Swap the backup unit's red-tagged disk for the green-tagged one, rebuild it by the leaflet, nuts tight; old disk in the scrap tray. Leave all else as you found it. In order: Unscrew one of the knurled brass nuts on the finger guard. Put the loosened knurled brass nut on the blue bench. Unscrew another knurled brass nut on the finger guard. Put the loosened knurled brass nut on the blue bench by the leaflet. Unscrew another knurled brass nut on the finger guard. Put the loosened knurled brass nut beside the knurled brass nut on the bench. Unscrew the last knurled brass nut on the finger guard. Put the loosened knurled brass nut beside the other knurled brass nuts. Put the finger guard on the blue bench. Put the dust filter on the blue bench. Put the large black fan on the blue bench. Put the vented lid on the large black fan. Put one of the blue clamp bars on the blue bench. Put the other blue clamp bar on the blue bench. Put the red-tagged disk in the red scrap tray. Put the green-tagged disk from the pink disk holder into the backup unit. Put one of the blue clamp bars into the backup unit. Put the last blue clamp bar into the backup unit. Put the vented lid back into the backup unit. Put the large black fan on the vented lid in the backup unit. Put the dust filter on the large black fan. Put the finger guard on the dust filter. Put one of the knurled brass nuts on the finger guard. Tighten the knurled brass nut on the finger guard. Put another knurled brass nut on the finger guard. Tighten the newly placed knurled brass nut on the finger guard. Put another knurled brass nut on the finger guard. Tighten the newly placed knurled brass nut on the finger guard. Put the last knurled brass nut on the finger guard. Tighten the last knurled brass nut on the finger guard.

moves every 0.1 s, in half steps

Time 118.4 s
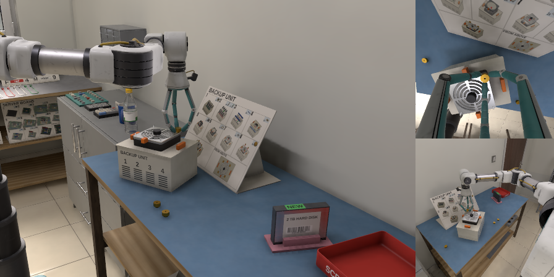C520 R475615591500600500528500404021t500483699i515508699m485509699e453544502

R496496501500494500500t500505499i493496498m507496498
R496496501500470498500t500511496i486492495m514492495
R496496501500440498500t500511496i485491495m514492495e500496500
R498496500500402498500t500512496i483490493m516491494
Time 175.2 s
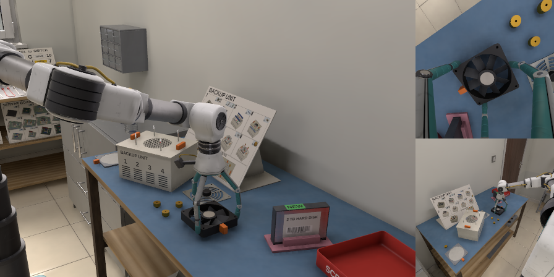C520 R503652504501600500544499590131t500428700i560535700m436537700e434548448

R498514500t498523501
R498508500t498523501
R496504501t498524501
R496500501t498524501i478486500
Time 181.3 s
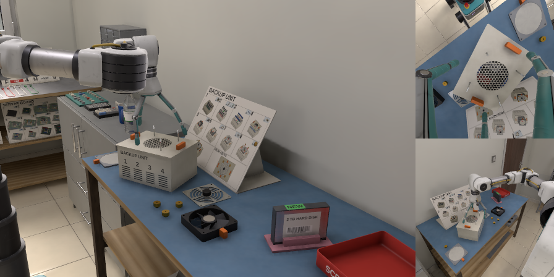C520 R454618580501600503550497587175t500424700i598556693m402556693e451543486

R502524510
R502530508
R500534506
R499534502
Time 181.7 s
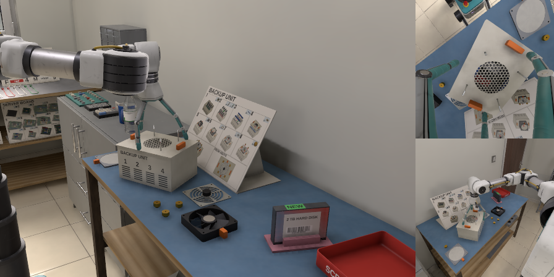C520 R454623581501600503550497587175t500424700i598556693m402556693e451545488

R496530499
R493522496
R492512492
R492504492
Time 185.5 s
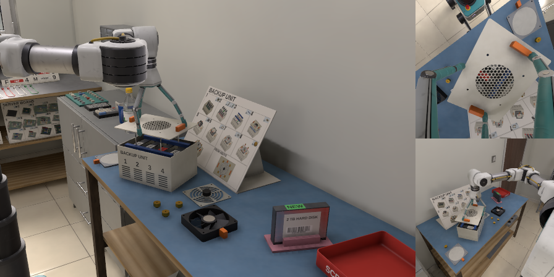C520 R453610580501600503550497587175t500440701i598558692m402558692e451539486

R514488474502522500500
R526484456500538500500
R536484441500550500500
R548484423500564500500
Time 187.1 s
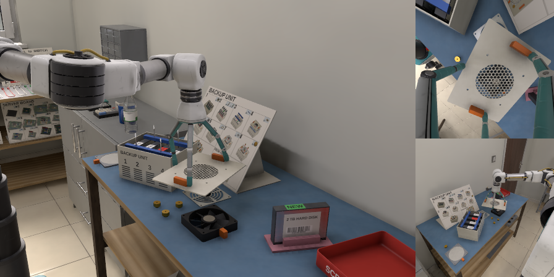C520 R491625522501600500582499443175t500440701i598558692m402558692e436542450

R544608429498558499500
R536602439500552498500
R532590446500544498500e501522504
R522574459500534498500e501516504
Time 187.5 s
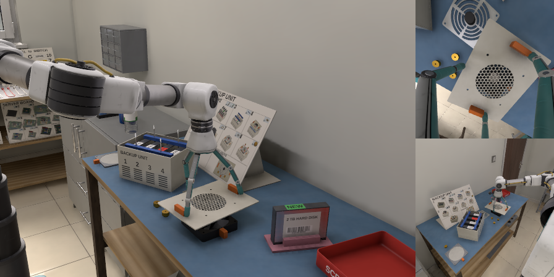C520 R498642512500600499562499422175t500440701i598558692m402558692e435546449

R517558471497524497500e507512511
R508542483497516497500
R502528493
R500518498
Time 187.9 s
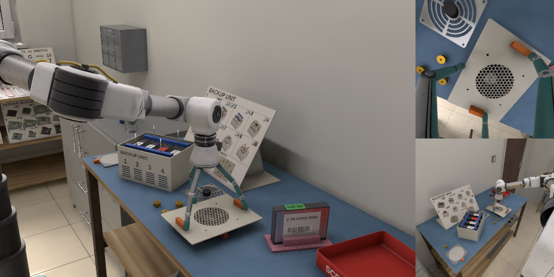C520 R500650509501600498555498416175t500440701i598558692m402558692e435548450

R498512500
R498506500
R496502501
hold
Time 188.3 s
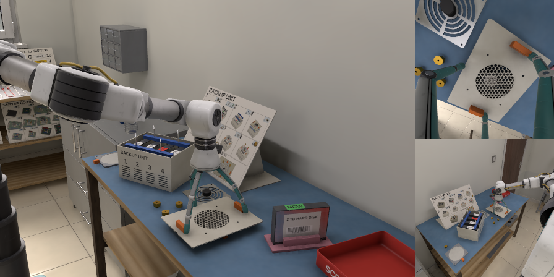C520 R500652509501600498554498416175t500440701i598558692m402558692e436549450

R496498501
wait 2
Rt500488500i507504495m493504495
Rt500483500i514508491m486508491
Rt500480498i518510487m482510487
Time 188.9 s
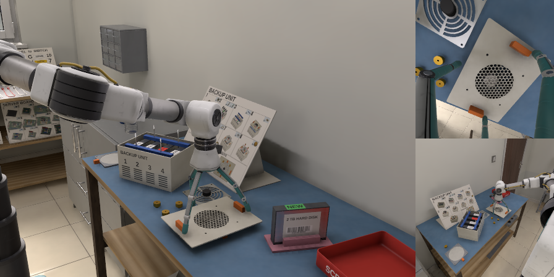C520 R500652509501600498554498416175t500426701i609564686m392564686e436549450

R496498501500500500500t500486498i507504495m493504495
Rt500496500i496498503m503498503
Rt500501501i493495506m507495506
Rt500503500i494496504m506496504
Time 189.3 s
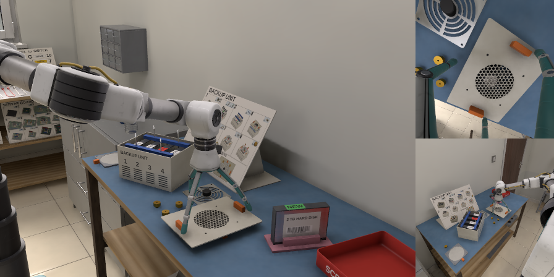C520 R500652509501600498554498416175t500419700i608563686m392562687e436549450

Ri497498502
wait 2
R496484501
R496468501
R498456500
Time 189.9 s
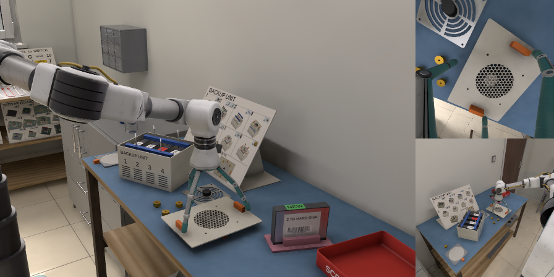C520 R500651509501600498555498416175t500420700i606561688m394561687e435548450

R498452499
R498464499
R496478501
hold
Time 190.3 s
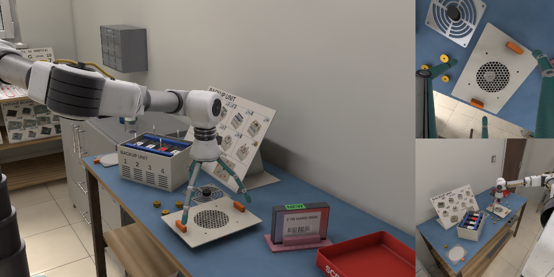C520 R500645509501600498554498416175t500420700i606561688m394561687e435547449

hold
hold
R498478500t500505500i473484512m527484512
R497460503500498500500t500511500i468481512m532481512
R492440510500492500500t500512500i475485508
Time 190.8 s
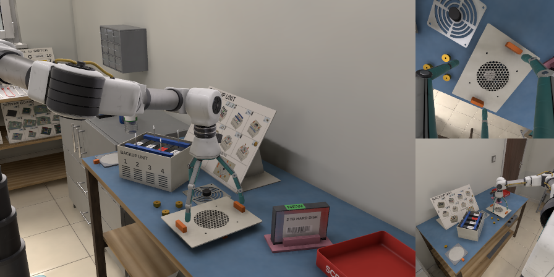C520 R500642509501600498555498416162t500426700i582547698m418547698e435546448

R482430519500484500500t500512500i487493502m513492502
R470420537500468500500t500512500i489494500m512493500
R458412552500454502500t500512500i491494500m511494500
R446402572500438502500t500512500i491494500m510494500
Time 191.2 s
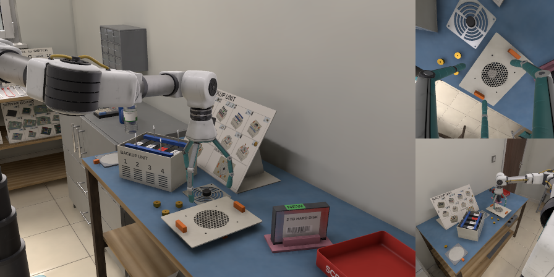C520 R496630514501600499566498425124t500443700i565537700m436537699e434544447

R439396582499428502500t500512500i490494500m511494500e515472519
R431398592499420502500t500512500i490495500m511494500
R426406596499416502500t500512500i490495500m511494500
R425422600500414502500t500512500i490494500m511494500
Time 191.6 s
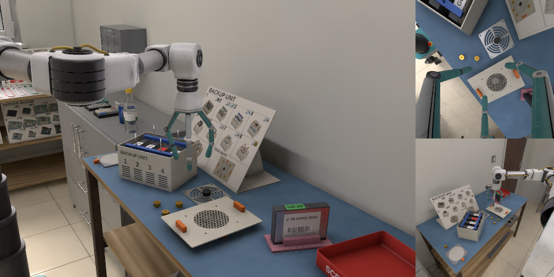C520 R486615528501600499591499459093t500460700i552530700m450529699e437539451

R425438600500412502500t500512500i490494500m511494500
R420460605500406502500t500512500i490494500m510494500
R417476612499402502500t500506500i490494500m510494500
R411490618499396502500t500504500i490494500m510494500e538496575
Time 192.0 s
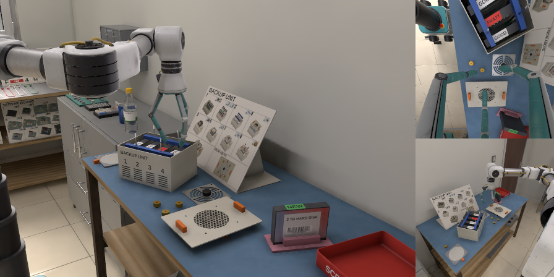C520 R474607545501600499599499510062t500474700i539522700m464521699e442538460

R408496623500394502500t500501500i489494500m510494500e537498581
R409498621500396502500i489494500m510494500e535498588
R414502613500400502500i489494500m509495500e531502589
R426510598500414502500i495497500m504498500
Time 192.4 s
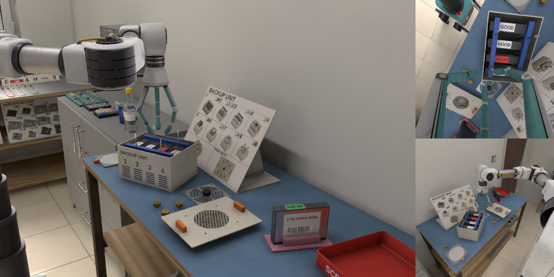C520 R460606564500600499577500564041t500475700i525515700m477514699e448537475

R439522578502430501500t500501500
R458536552502452500500t500500499i498499500m501499500
R473546532502470500500t500500499
R484548517t500499500
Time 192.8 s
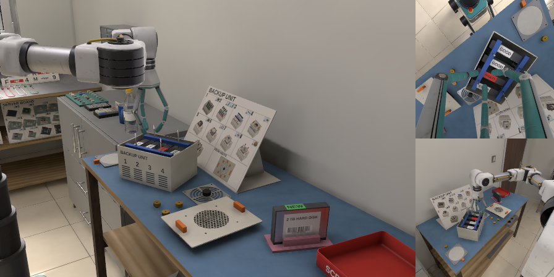C520 R452612575500600500552500586037t500476699i522513700m479512699e451540484

R492544508t500500501
R497530503
R496520501
R498508500
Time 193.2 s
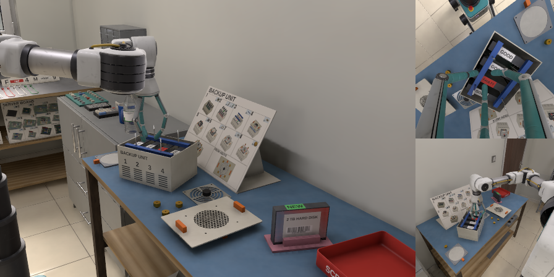C520 R451618576500600500550500587036t500476700i521512700m479512699e451543485

hold
hold
hold
R496506501
R496516501
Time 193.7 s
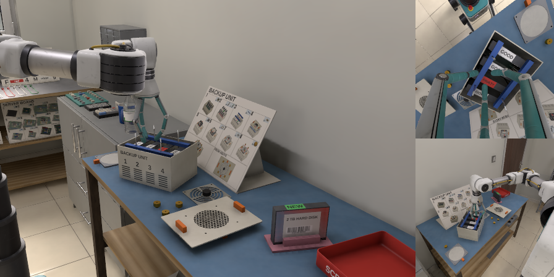C520 R451619576500600500550500587036t500476700i521512700m479512699e451544485

R496528499
R498534500
R498536500
R496534501
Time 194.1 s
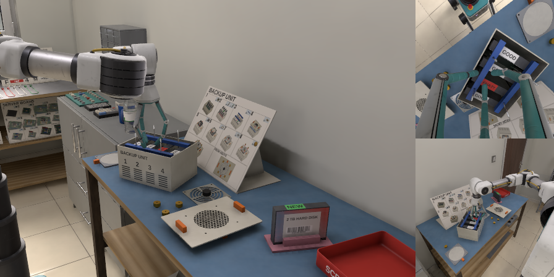C520 R451624576500600500550500587036t500476700i521512700m479512699e451546485

R496530501e499508496
R496522501
R498512500500500500500
Rt500498500
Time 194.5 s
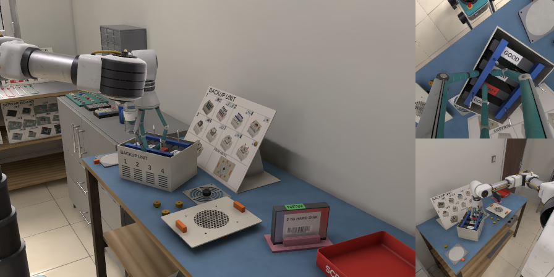C520 R451628576500600500550500587035t500477699i521512700m479512699e451547485

hold
hold
Rt500504500i495497500m504498500
Ri491495500m509495500
Rt500504500i496497500m504498500
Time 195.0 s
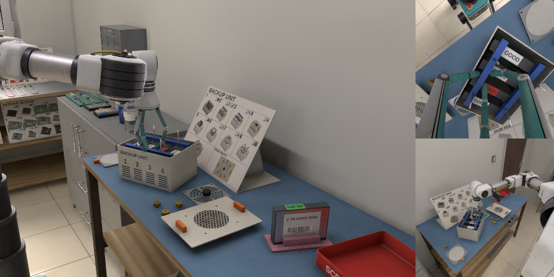C520 R451628576500600500550500587026t500480699i517510699m483510699e451547485

Rt500504500i496497500m504498500
Rt500504500i497498500m503498500
Rt500502499i496498499m503498499
Rt500506498i492495497m508495497
Rt500510497i487492495m512492495
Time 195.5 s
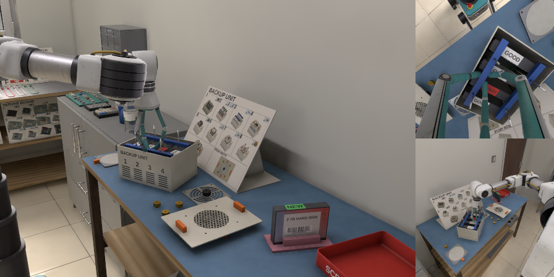C520 R451629576500600500550500587019t500482699i512508699m488508699e451547485

R496496501t500510497i490492496
R496490501t500512496i492492497m508492497
R496482501i494491497m506491497
R496472501
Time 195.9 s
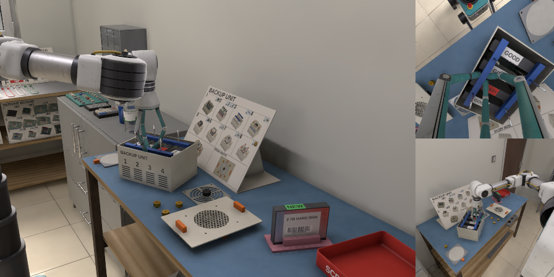C520 R451628576500600500550500587013t500483699i508507698m492507698e451547485

R498460500t500511497i495490497
R498448500
R498440500m505490497
R496436501
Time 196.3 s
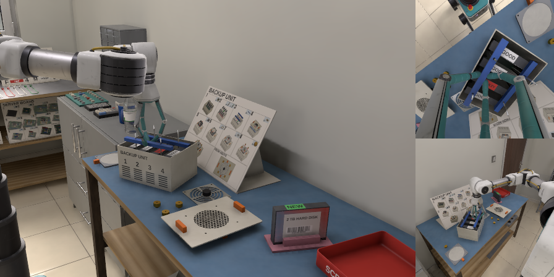C520 R451621576500600500550500587013t500483699i509507698m491507698e451544484

R496442501
R496452501i496490497m504490497
R496464501
R496474501i491493496m509493496
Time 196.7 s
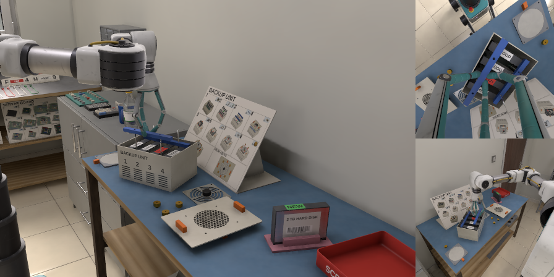C520 R451613576500600500550500587013t500482699i509506698m491506698e451541484

R498482500
R498488500
hold
hold
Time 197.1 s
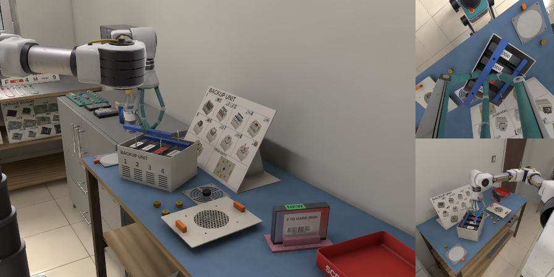C520 R451611576500600500550500587010t500482699i505506697m495506697e451540484

hold
R494490491500504500500
R491482480500508500500
R487478456500518500500
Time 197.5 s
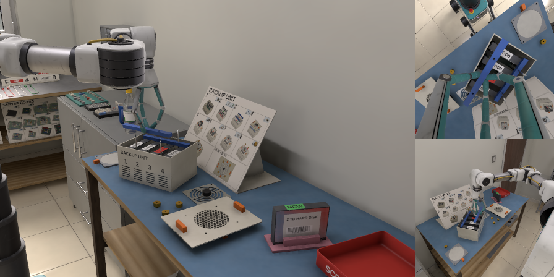C520 R451609574500600500552500585010t500482699i505506697m494506697e451540483

R484482438498524500500
R480496431499528502500
R481510433499528502500
R482536437499526502500e476506432
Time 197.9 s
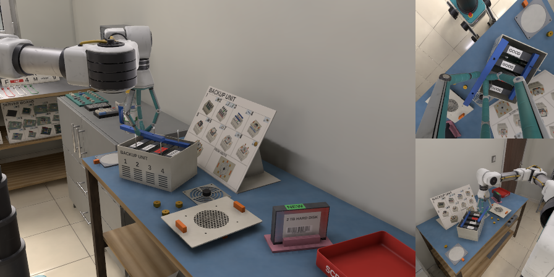C520 R448609563499600500564501577010t500482699i505506697m494506697e448539473

R484560438499526502500e474518439
R484590438497526503500e473530437
R485612440497526503500e471546445
R483632442496524501500e472550449
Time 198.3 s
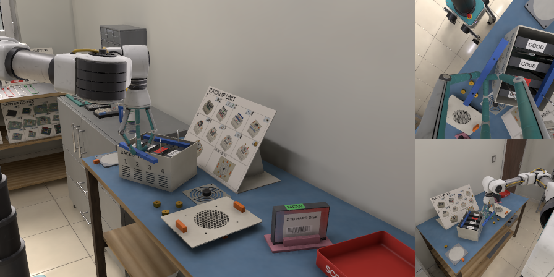C520 R446624553497600498575503566010t500482699i505506697m494506697e444543464

R485636448498522500500e473550458
R486630452498518500500e476542463
R488618460498516500500
R490598468500512500500
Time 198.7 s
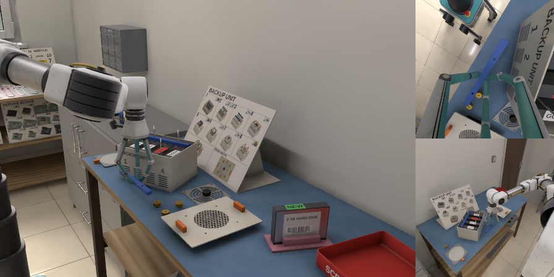C520 R444646545496600497581505558010t500482699i505506697m494506697e441551459

R492578477500510500500
R494554485500506500500
R496536493
R498524499
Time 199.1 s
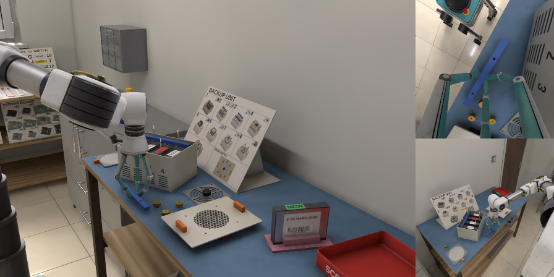C520 R444654543496600497583505555010t500482699i505506697m494506697e439555458

R496516501
R496510501
R496506501
hold
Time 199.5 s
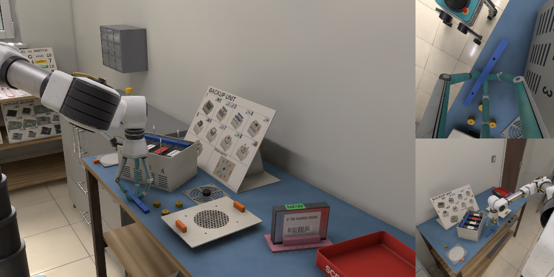C520 R444657543496600497583505555010t500482699i505506697m494506697e439556458

hold
hold
Rt500510497i496494498m504494498
Rt500503498i504499500m496499500
Rt500496500i512504502m488504502
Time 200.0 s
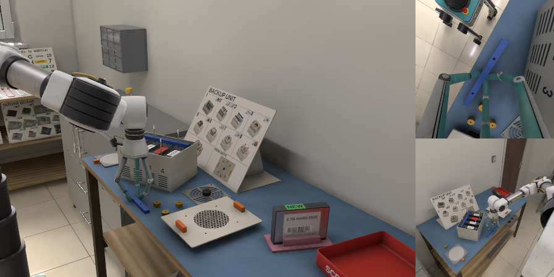C520 R444657543496600497583505555013t500482699i507507697m493507697e439556458

R498496500t500494500i515505502m485505502
R498480500t500494501i514505503m486505503
R498460500i511505502m490505502
R500434506i504502501m496502501
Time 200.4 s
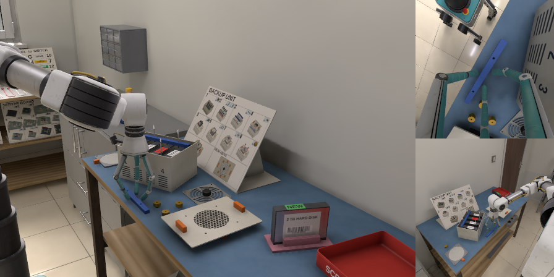C520 R444654543496600498583505555040t500475700i524513700m476513700e439555458

R501414512502498500500i499500500m501500500
R506392525502494500500t500501500m503499500e507460502
R509374537501492498500i498499500e514454513
R514362546500490498500e521448526
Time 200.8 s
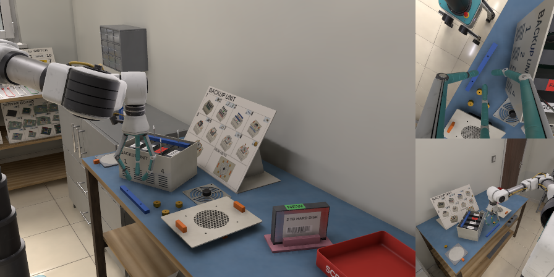C520 R445637547497600499582503558037t500476700i522512700m479512700e440550458

R513358550500488498500
R512364548500488500500
R514376548500488500500
R514398548500488500500
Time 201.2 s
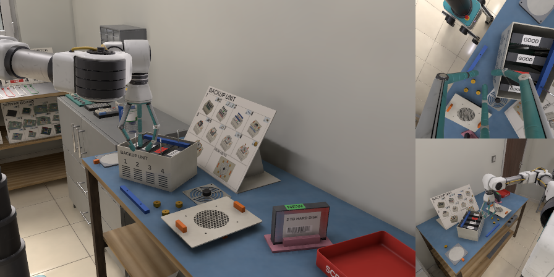C520 R448615555498600499578503563036t500476700i522512700m479512700e444542464

R516420556500486500500
R523446573500482500500
R530466591502478500500e529484579
R537482612501474498500
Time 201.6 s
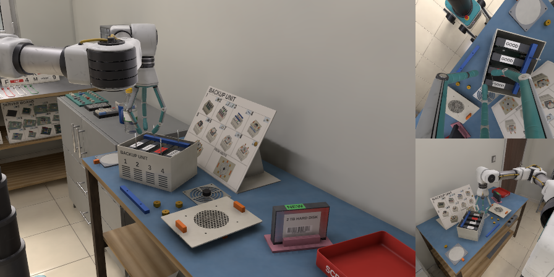C520 R452607567498600499571503571036t500476700i522512700m479512700e448538474

R544492629501470498500
R545498635501468498500
R544504631501468498500
R537510612501472498500
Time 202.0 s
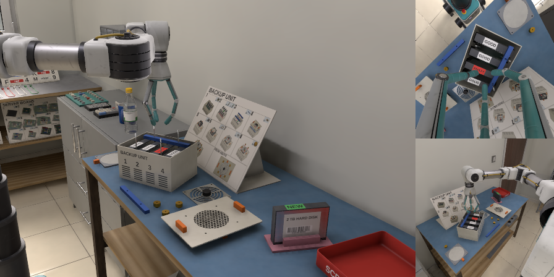C520 R460607588498600499557502582036t500476700i522512700m479512700e453538495

R529520590503478497500
R520534561503486497500
R512546538503492497500
R504548517501496498500e499518513
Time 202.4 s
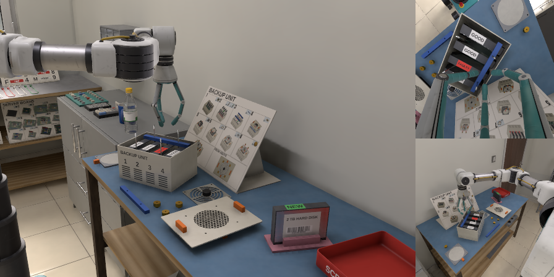C520 R464613598499600500550501586036t500476700i522512700m479512700e453541507

R500544508e499516502
R499530502
R496520501
hold
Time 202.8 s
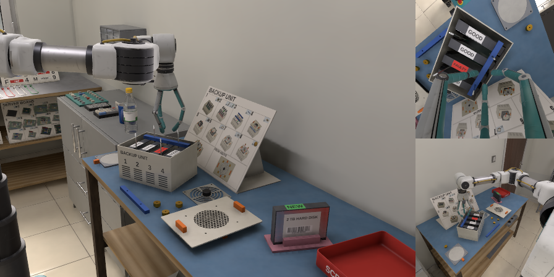C520 R464618599499600500550500587036t500476700i522512700m479512700e453543508

hold
hold
R498498500
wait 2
R496506501
R496514501
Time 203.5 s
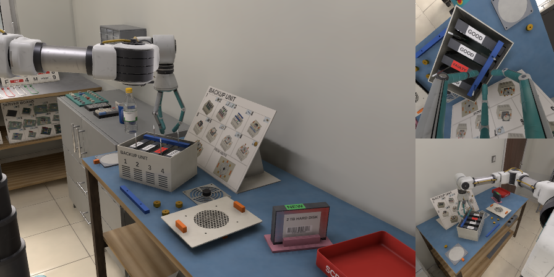C520 R464619599500600500550500587036t500476700i522512700m479512700e453543508

R496528501
R498534500
R498536500
R498534500
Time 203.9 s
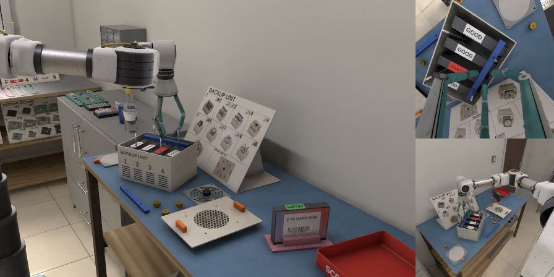C520 R464624599499600500550500587036t500476700i522512700m479512700e453546508

R496528499
R496522501
hold
hold
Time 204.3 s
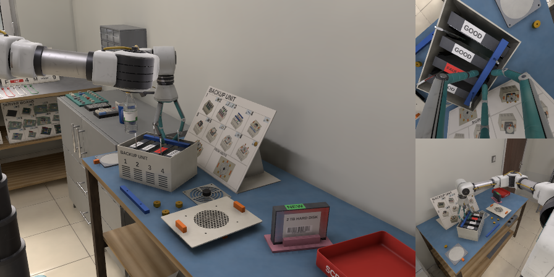C520 R464628599499600500550500587036t500476700i522512700m479512700e453548508

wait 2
Ri500500499
Rt500505500i495497500m505497500
hold
Rt500505500i496498500m505497500
